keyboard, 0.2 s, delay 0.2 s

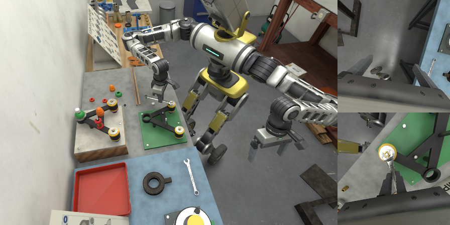R -17 740 690, 1 100 0, -29 0 -96, 12. L 374 628 318, 6 97 -25, -97 0 -23, 110. Base. Camera 836, 3 78 63, 100 -3 0

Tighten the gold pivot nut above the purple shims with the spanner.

R> d1 w2 e2 x12
